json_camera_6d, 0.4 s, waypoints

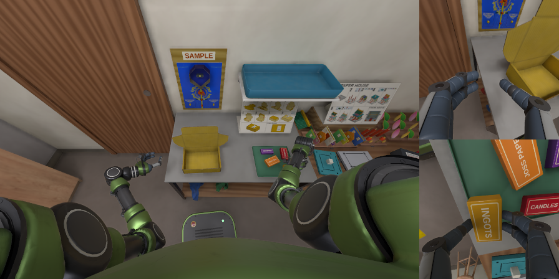R 536 189 919, 14 47 87, 7 -88 46, 45, tips 0 -34 145, 12 28 146, -12 28 147. L -324 105 850, 30 -42 86, 94 29 -19, 36, tips 0 27 145, 12 -26 146, -12 -26 147. Base. Head -6 57. Camera 1725, 0 -54 -84
{"right": {"position": [0.536, 0.189, 0.919], "rotation": [-0.987, 0.001, 0.160, 0.074, -0.883, 0.464], "gripper": 0.045, "thumb": [0.000, -0.034, 0.145], "index": [0.012, 0.028, 0.146], "middle": [-0.012, 0.028, 0.147]}, "left": {"position": [-0.324, 0.105, 0.850], "rotation": [0.168, -0.863, -0.476, 0.940, 0.286, -0.188], "gripper": 0.036, "thumb": [0.000, 0.027, 0.145], "index": [0.012, -0.026, 0.146], "middle": [-0.012, -0.026, 0.147]}, "base": [0.000, 0.000, 0.000], "head": [-0.100, 1.000]}

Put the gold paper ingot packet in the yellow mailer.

{"right": {"position": [0.428, 0.160, 0.891], "rotation": [-0.899, 0.386, 0.207, -0.311, -0.895, 0.321], "gripper": 0.030, "thumb": [0.000, -0.026, 0.144], "index": [0.012, 0.021, 0.145], "middle": [-0.012, 0.021, 0.146]}, "left": {"position": [-0.324, 0.106, 0.850], "rotation": [0.168, -0.863, -0.476, 0.940, 0.286, -0.187], "gripper": 0.037, "thumb": [0.000, 0.027, 0.145], "index": [0.012, -0.026, 0.146], "middle": [-0.012, -0.027, 0.147]}, "base": [0.000, 0.000, 0.000], "head": [-0.098, 1.000]}
